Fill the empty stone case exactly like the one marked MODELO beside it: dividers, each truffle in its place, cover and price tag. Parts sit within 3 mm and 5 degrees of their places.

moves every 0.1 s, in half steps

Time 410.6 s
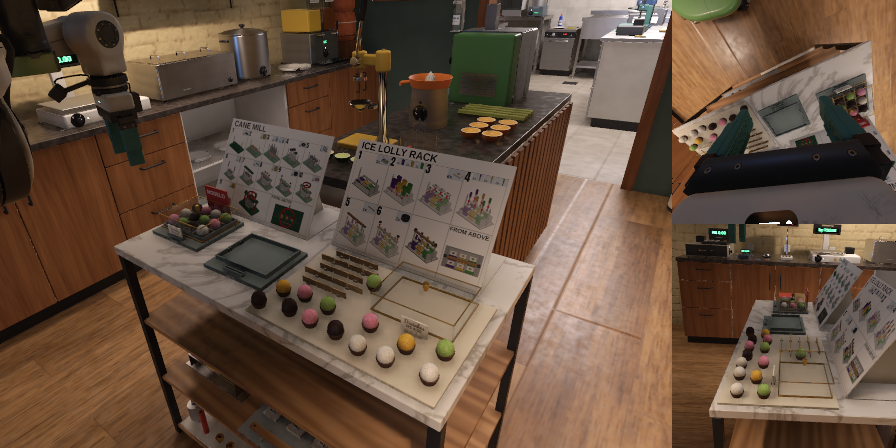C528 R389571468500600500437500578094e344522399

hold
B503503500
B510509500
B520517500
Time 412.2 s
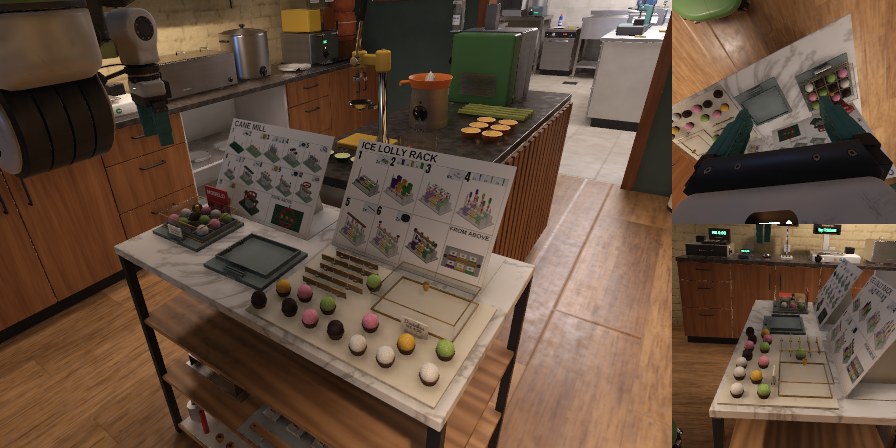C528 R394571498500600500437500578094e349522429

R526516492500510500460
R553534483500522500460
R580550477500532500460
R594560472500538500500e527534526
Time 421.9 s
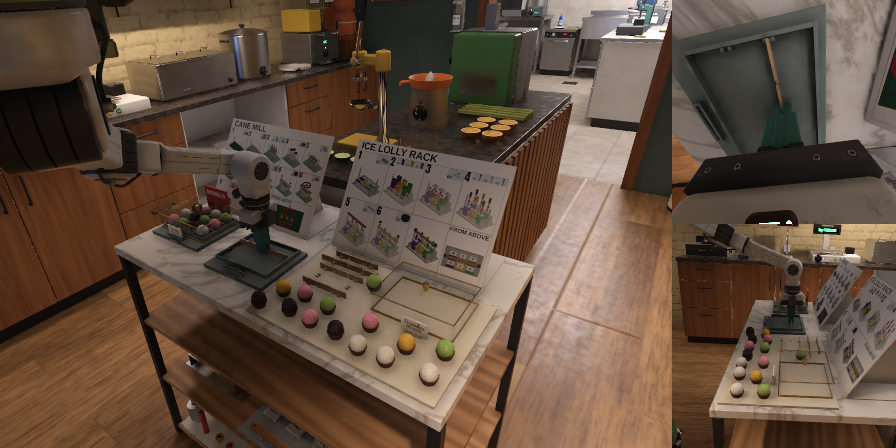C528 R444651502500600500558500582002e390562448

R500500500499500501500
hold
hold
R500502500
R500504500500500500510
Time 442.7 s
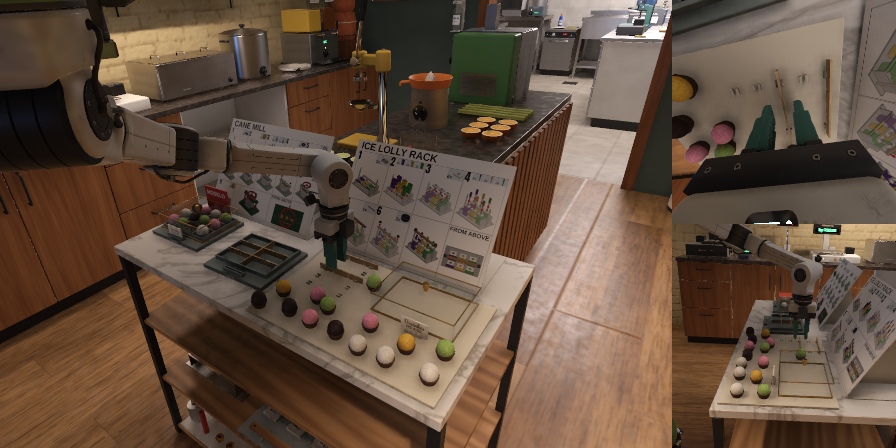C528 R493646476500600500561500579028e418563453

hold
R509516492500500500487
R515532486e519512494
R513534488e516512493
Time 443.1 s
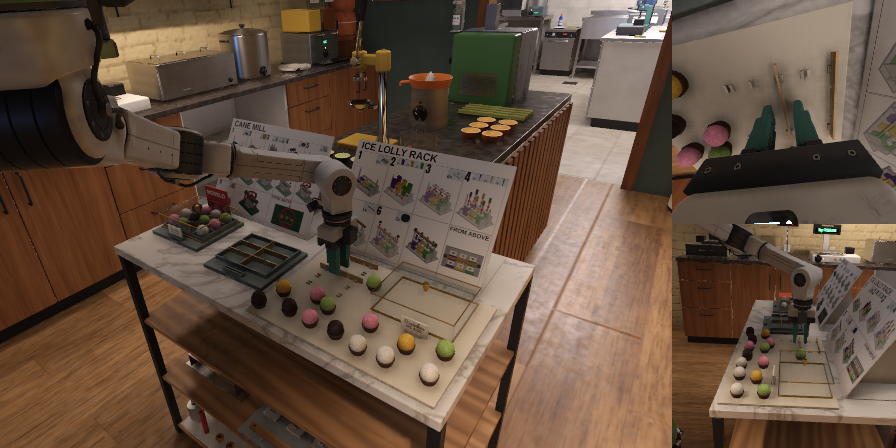C528 R495650474499600500561500579027e420564452

R506522497e509510495
R501512499e503506497
R500504500
hold
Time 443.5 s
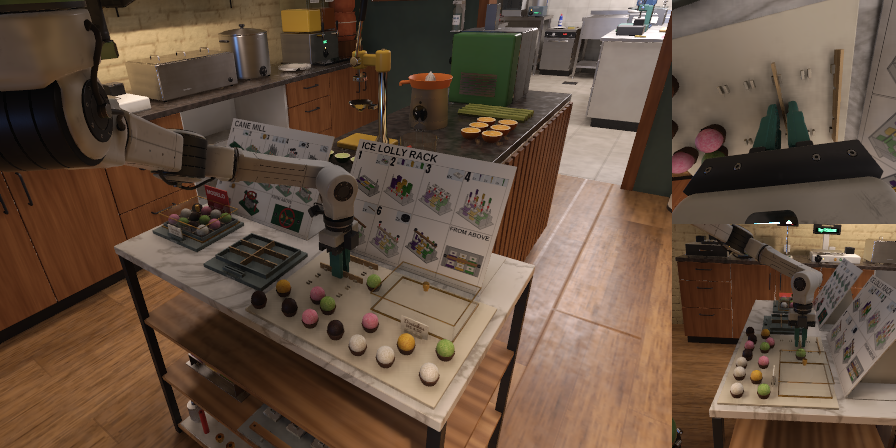C528 R495653474500600500561500579015e421565451

R500500500500502500485
hold
hold
hold
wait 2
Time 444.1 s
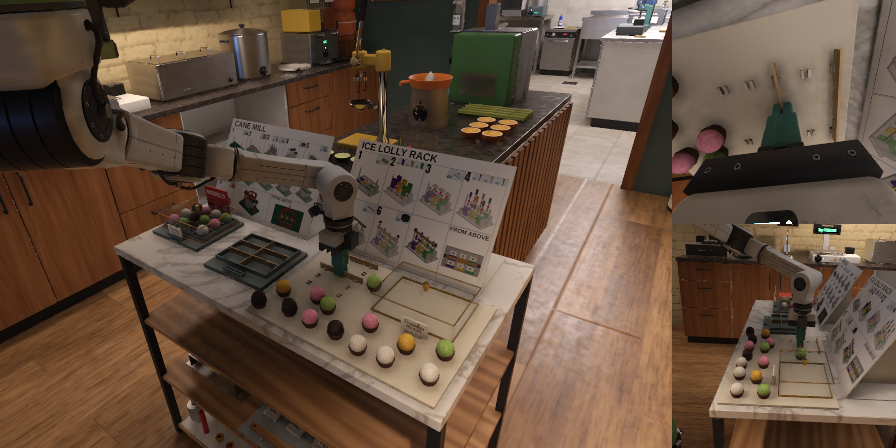C528 R495653474500600500562500579002e421565451

R500488500
R499476499501498499500
R493460501501484499500
R483452505500468500500
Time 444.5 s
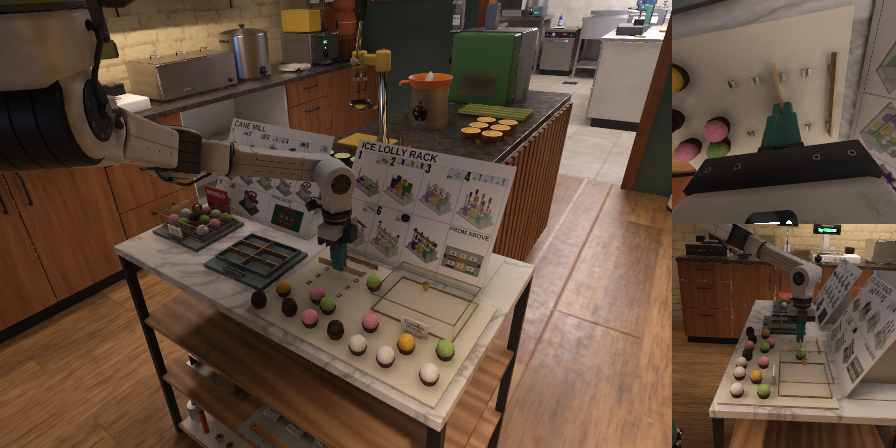C528 R494647474500600501556499583002e419564452

R463454516499450501500
R444464522497440500500e446488501
R433478525500434500500e439494496
R428488526500434500500e439500491
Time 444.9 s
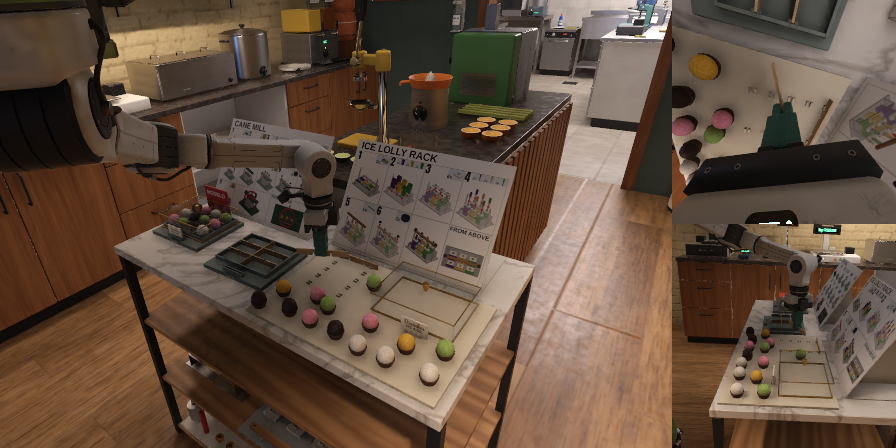C528 R482640478500600500514500599002e408561453

R428494526500434500500e441506487
R427496527500432500500e444508484
R427500524499432501500e445508483
R426502526499434501500e450508481
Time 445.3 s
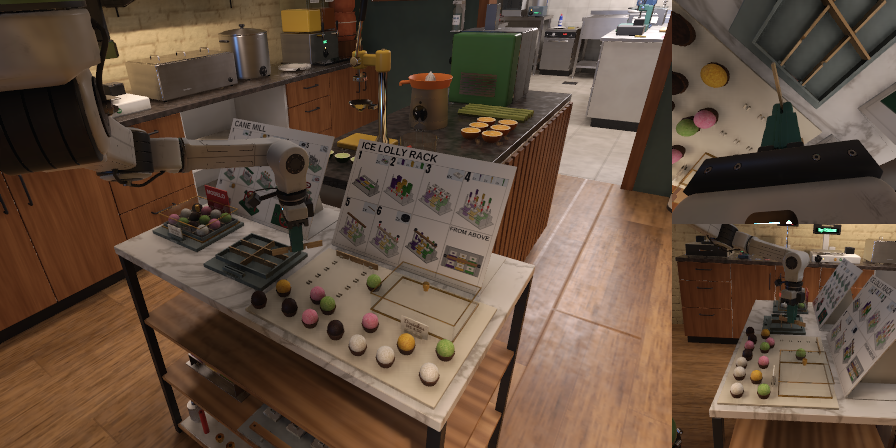C528 R467640484500600500466500594002e396563449

R427506527500434500500e453510479
R430510527500434500500e457512477
R438516522500440500500e467514479
R450522517500448500500
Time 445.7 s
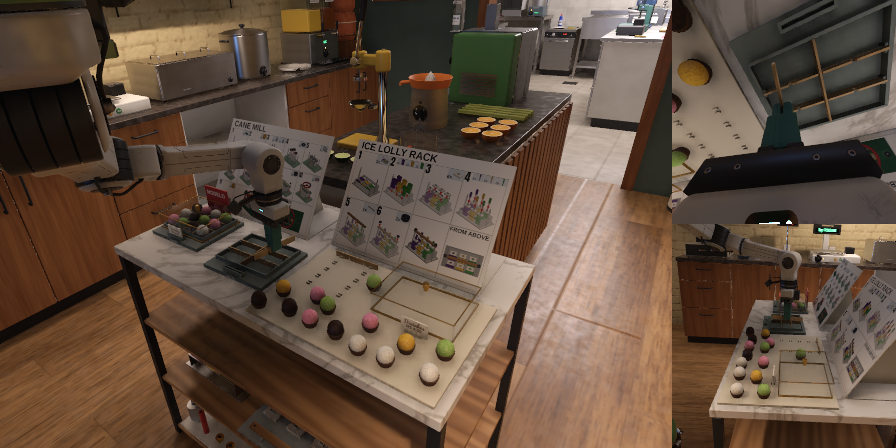C528 R453643490500600500427501569002e387565445

R467524512501464501500
R483522505501480501500
R496512501500492500500
hold
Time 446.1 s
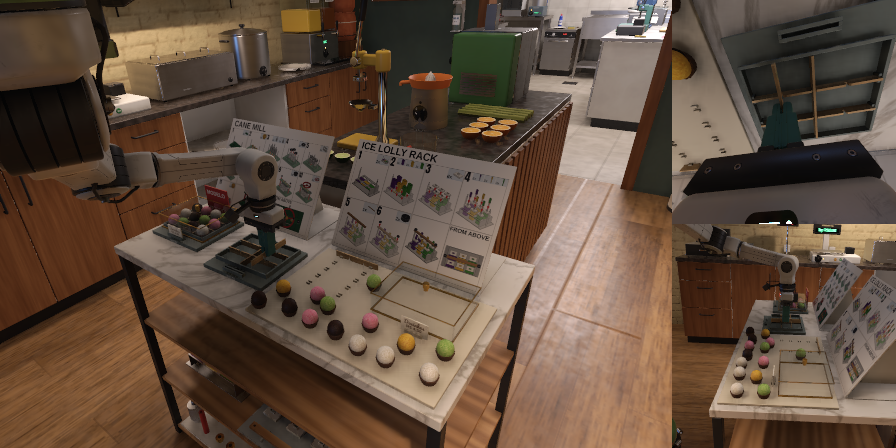C528 R450646491500600500419500558002e385568443

hold
hold
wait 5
R500504500496498504500
R500508500491498505500
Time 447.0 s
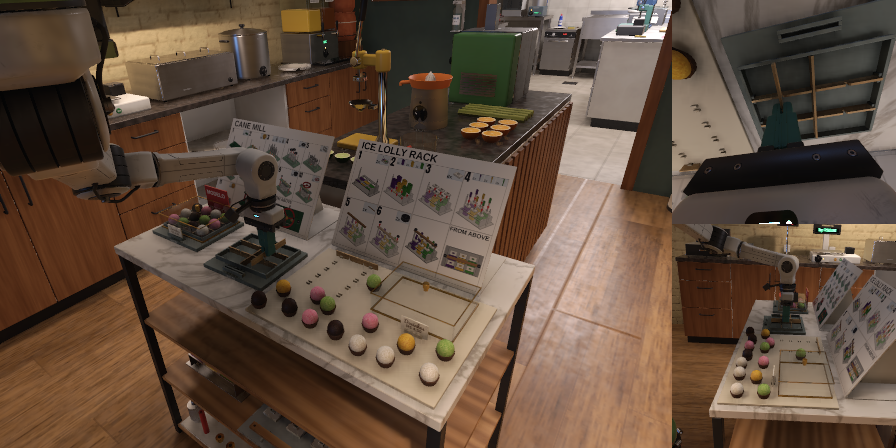C528 R450647491499600499418500558002e386568443

R500508500
R500506500
R501504501
R504502504
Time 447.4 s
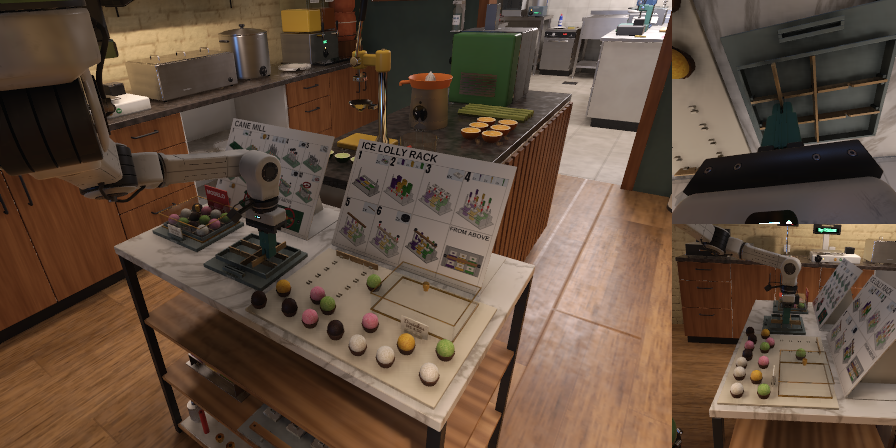C528 R450648491498600496418500558002e389568444

R501504504504500499500
R500506500507500496500
R500508500507500496500
R499510499
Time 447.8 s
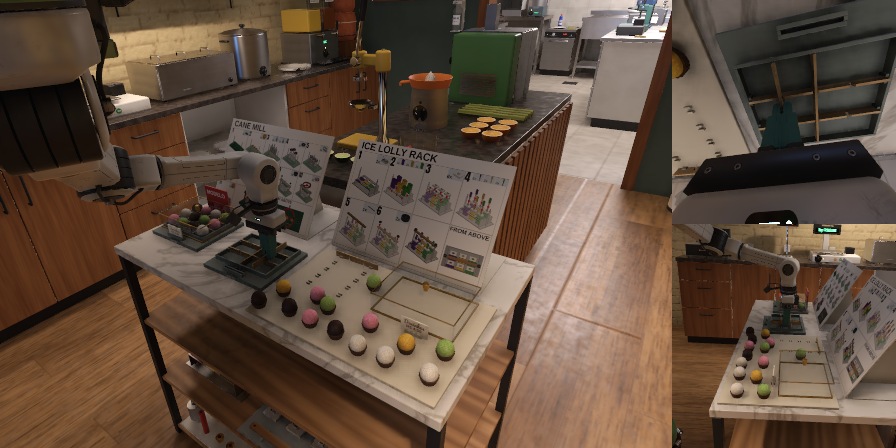C528 R450649492500600500418500558002e387569443

R499510499
R499508499
R500504500
hold
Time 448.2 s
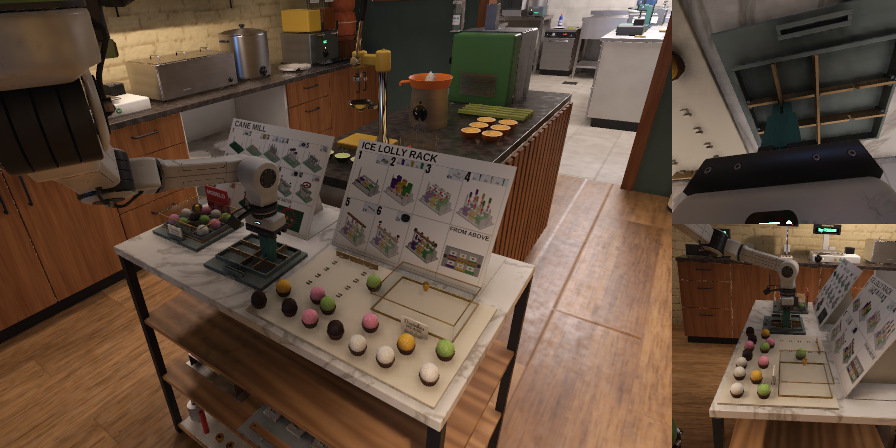C528 R450651491500600500418500558002e387570442

hold
hold
R500502500
R500504500500500500510
hold
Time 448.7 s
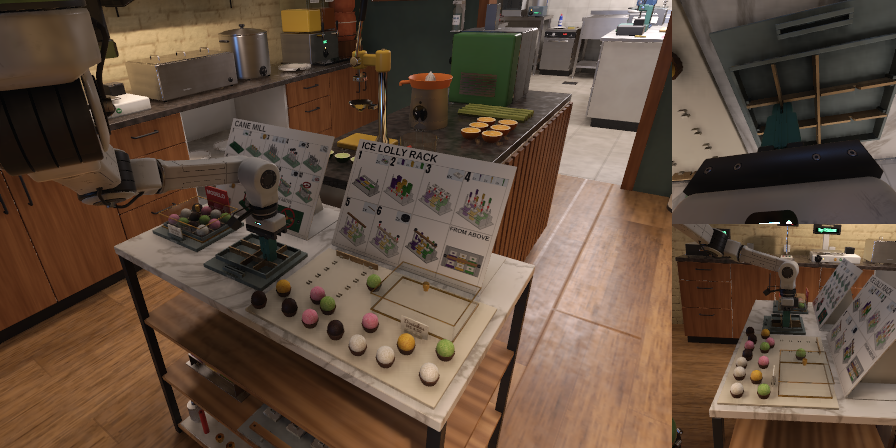C528 R450652491500600500418500558002e388570442

hold
hold
hold
hold
R499486499
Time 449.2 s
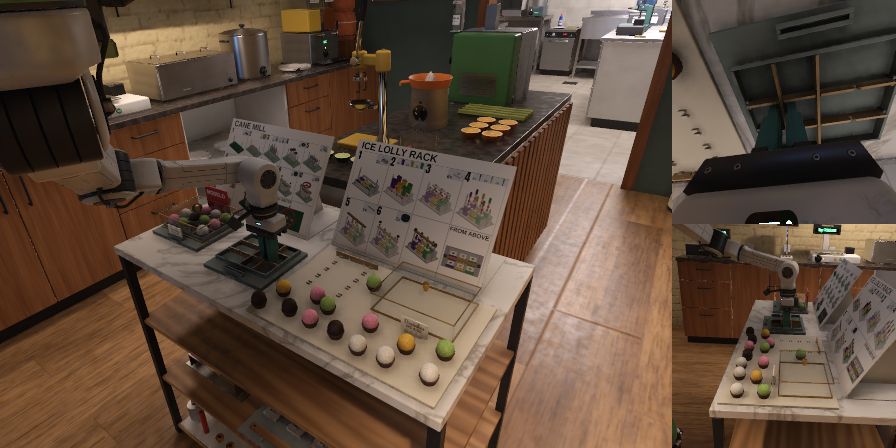C528 R450652491500600500418500558012e388571442

R501472499500504500516
R513460499500516500500
R527458500500532500500e508472520
R550466497500548500500e525470526
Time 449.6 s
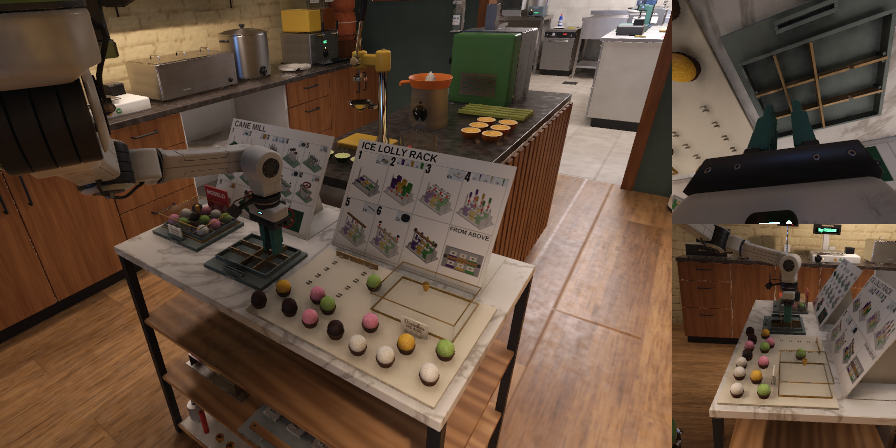C528 R454644491500600500429500570028e387567444

R568476497499560499500
R579488497500566500500
R581494499500568500500
R581496496500568500500
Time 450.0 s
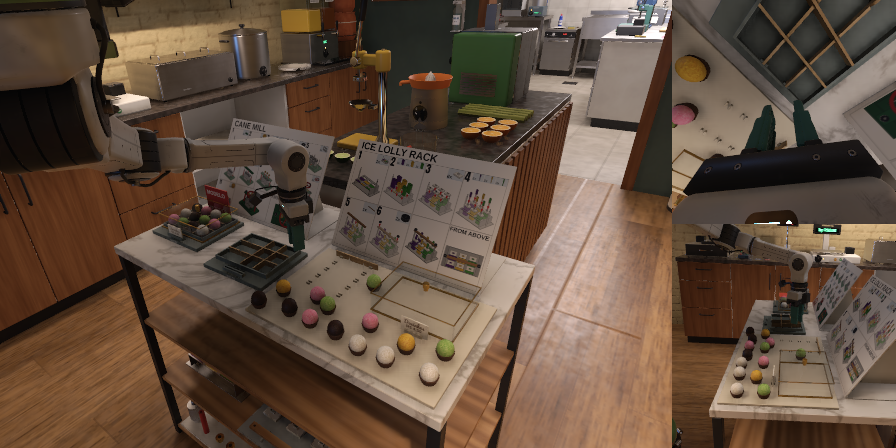C528 R470641491500600500470500595028e399563450

R581498496500566500500
R581498499500566500500e573486517
R581500499500566500500e576484514
R579502497501566499500e576490508
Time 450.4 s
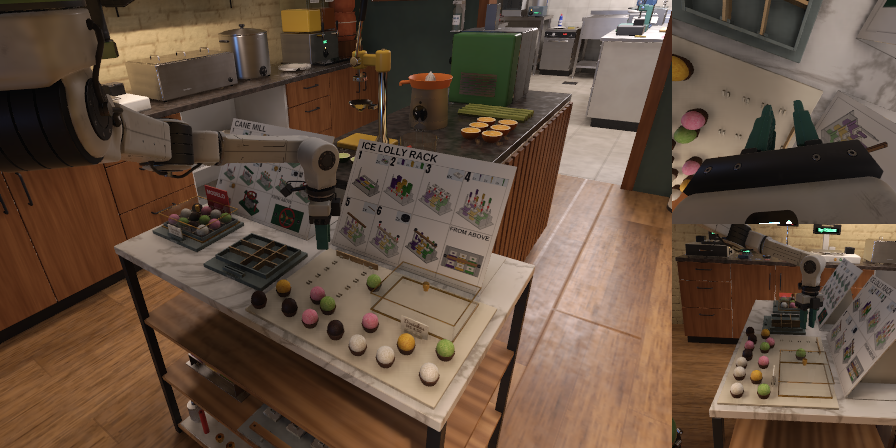C528 R487641490499600500518500598028e415560453

R578506496501566499500e576494503
R571510497501562499500
R561514498501552499500
R540518499500536500500
